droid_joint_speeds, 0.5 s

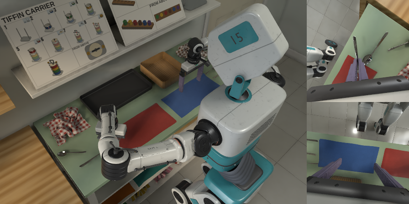R joints 100 37 -92 109 -81 91 -109, 420 -135 913, 0 0 -100, 0 100 0, 128. L joints -40 109 28 112 99 -73 -19, 388 400 846, 0 0 -100, 77 64 0, 6. Torso joints 293. Base. Camera -267 718 1942, 51 -44 -74, -65 -76 0

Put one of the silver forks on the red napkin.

[0.00, 0.00, 0.00, 0.00, 0.00, 0.00, 0.00, 0.00, -0.15, 0.33, 0.08, 0.03, 0.12, 0.21, 0.92, 0.96, -0.001, 0.000, 0.000, 0.000]
